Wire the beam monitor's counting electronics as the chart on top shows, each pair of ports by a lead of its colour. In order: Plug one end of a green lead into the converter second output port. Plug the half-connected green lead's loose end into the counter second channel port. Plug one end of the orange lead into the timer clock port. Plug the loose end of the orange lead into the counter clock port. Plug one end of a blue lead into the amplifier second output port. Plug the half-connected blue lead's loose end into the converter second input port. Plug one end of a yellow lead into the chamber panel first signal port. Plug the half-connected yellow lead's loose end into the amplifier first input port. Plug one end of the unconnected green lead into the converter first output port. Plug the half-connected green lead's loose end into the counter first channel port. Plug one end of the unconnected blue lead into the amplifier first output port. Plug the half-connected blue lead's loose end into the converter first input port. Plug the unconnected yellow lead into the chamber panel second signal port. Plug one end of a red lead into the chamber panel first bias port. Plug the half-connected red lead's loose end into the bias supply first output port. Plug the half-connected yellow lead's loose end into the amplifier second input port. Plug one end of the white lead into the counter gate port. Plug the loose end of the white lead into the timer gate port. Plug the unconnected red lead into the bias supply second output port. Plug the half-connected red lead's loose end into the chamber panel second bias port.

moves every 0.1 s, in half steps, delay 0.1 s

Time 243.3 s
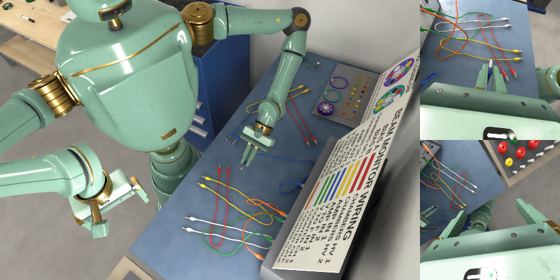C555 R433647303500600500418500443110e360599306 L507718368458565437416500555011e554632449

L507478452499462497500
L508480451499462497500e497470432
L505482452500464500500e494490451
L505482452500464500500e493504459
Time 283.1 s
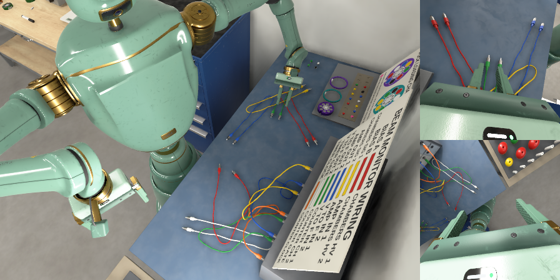C555 R433647303500600500418500443110e360599306 L553735450472573438408500540028e541629489

L498506499
hold
hold
hold
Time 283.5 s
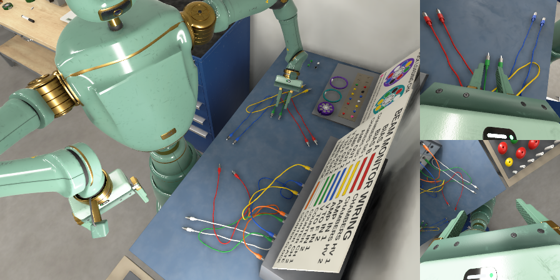C555 R433647304500600500418500443110e360599306 L553737450472573438409499541028e542630488

hold
hold
L499502497
L499504493501496498500
L500506491
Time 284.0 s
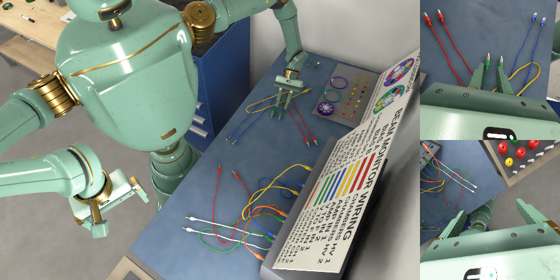C555 R433647304500600500418500443110e360599306 L553737449472573438409500541028e542630488

L500504491501496498500
L500504491503496499500
L500504491502494501500
L498506490500496500500
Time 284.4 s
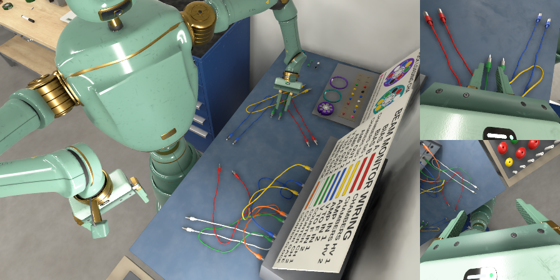C555 R433647303500600500418500443110e360599306 L553738447475574438407500538028e542630488

L498506490500496500500
L499506493
L499504493501498498500
L497504492
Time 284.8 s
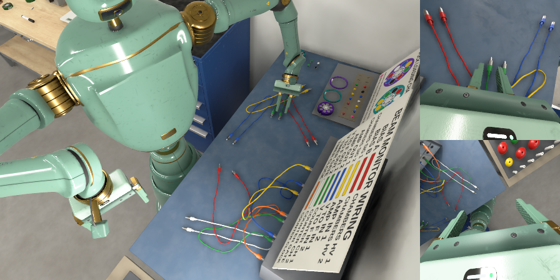C555 R433647303500600500418500443110e360599306 L552740445476574437406499535028e543631486

L497506492
L496508494e500508496
L496506494e499508497
L497506496e499508497
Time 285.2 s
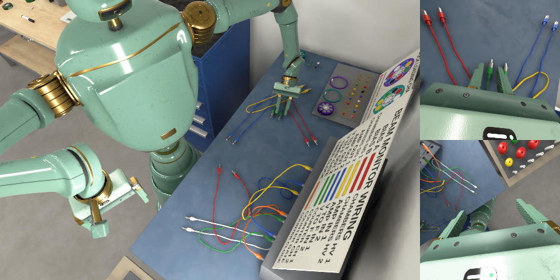C555 R433647303500600500418500443110e360599306 L552741444477575438406500535028e543632485

L498506499e503508495
L498508499e503512495
L499508497e503510495
L499508502e498508499
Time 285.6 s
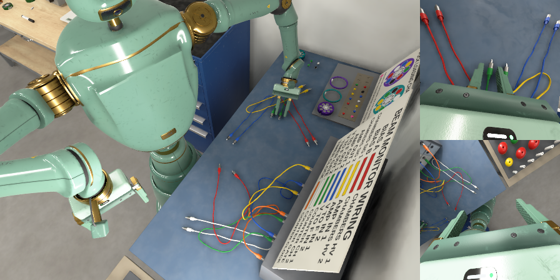C555 R433647303500600500418500443110e360599306 L552743443477575437406500535028e544633485

L500500500
hold
hold
hold
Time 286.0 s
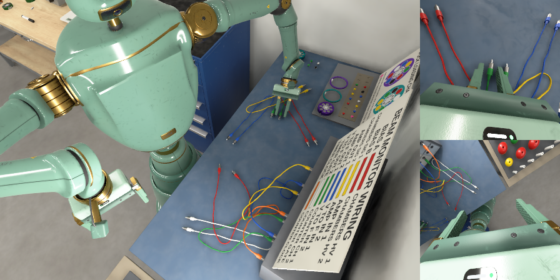C555 R433647303500600500418500443110e360599306 L552743443477575438406500535028e543633485

hold
hold
L499500502500500500472
hold
hold
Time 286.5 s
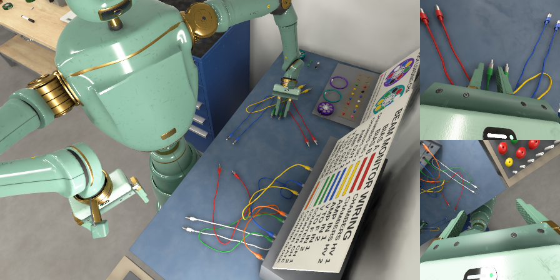C555 R433647303500600500418500443110e360599306 L552743443477575438406500535012e543633485

hold
hold
hold
hold
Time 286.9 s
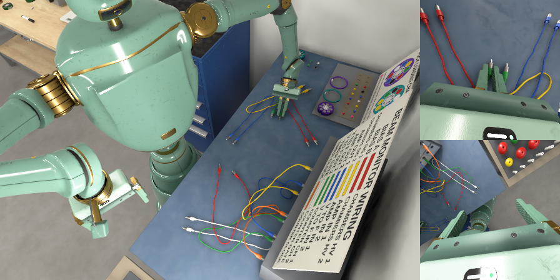C555 R433647303500600500418500443110e360599306 L552743443477575438406500535011e543633485

hold
hold
hold
hold
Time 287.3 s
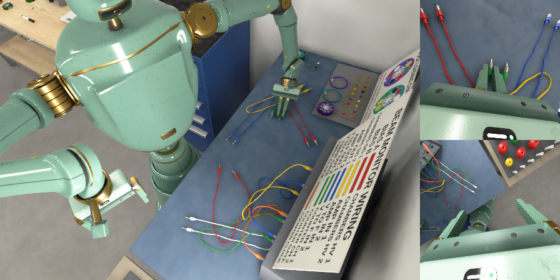C555 R433647303500600500418500443110e360599306 L552743443477575438406500535011e543633485

hold
L500474500499496502500
L498448495497490501500
L492436470498482499500
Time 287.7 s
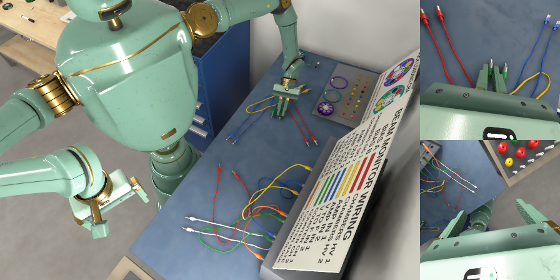C555 R433647303500600500418500443110e360599306 L552739443478575437405500532011e542629489

L483440441500476500500
L479448417500474500500
L477456408497474501500
L479464408498474499500
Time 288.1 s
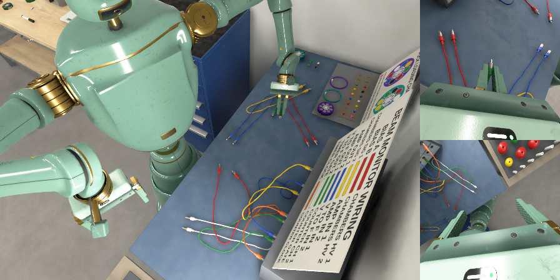C555 R433647303500600500418500443110e360599306 L548727429490574434401500516011e538622494

L481466414498476499500
L479470426500480500500
L481474436500482500500
L483478441501484498500e496530500
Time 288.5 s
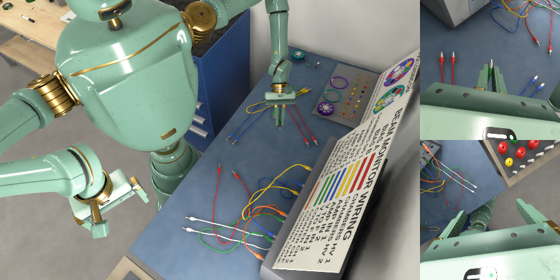C555 R433647303500600500418500443110e360599306 L544720412501574433400500499011e537626495

L485478438501482498500e511522481
L482474421500478500500e535512448
L478470406500474500500e555502411
L475470398498470499500e559500388
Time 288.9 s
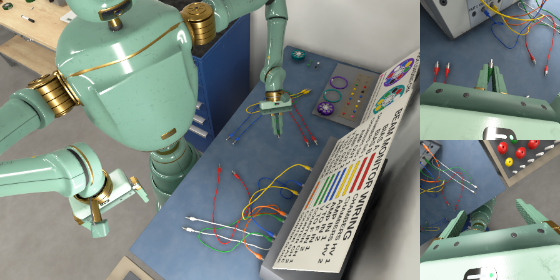C555 R433647304500600500418500443110e360599306 L540716399509575434401500486011e541628490

L473472397498470499500e549514382
L470478400498470499500e535530377
L472482400500470500500e524532370
L471484398500470500500e513528360
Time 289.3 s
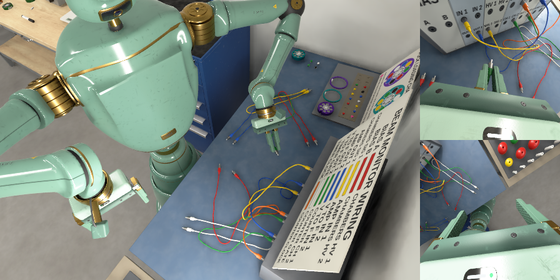C555 R433647303500600500418500443110e360599306 L534710375525574438407500462011e553633457

L472486399500470500500e498524358
L472488399499468497500e485524358
L472492400499468497500e473522366
L471492402498470499500e460518373
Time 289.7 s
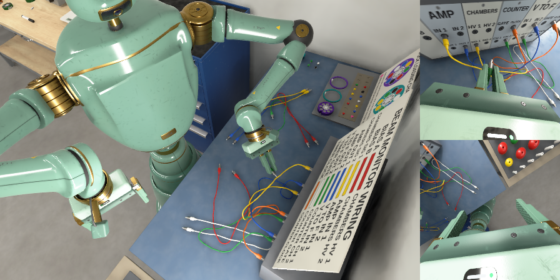C555 R433647303500600500418500443110e360599306 L528708352539574445418500442011e551638427

L472492400500470500500
L472494400500470500500
L474502406498472499500
L485524424498478499500
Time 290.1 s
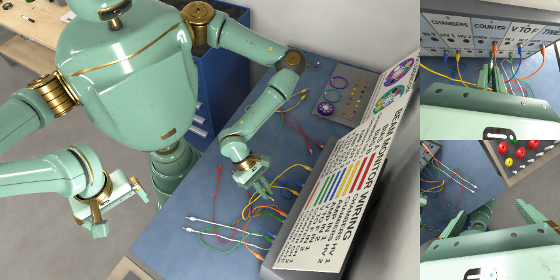C555 R433647303500600500418500443110e360599306 L522707331550574456434500425011e538642402

L498546444498484499500
L509564467498490499500
L517572483498494499500
L518570491
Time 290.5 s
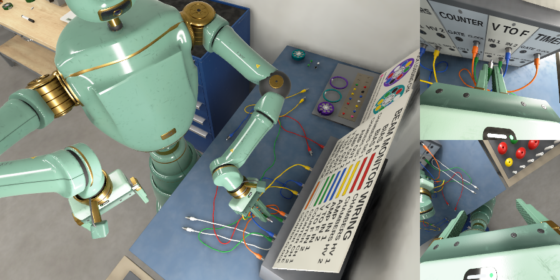C555 R433647303500600500418500443110e360599306 L522718320555574462443500418011e528650394

L516558494500500500500
L512536497500500500500
L506514501
hold
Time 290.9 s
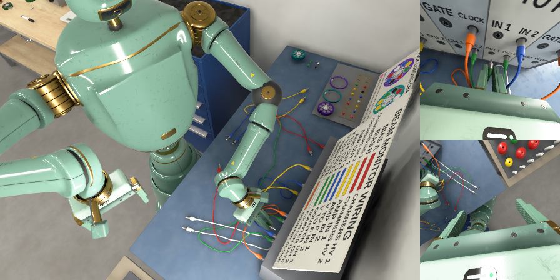C555 R433647303500600500418500443110e360599306 L525729318556574463444500417011e525654394

hold
L502500501
hold
hold
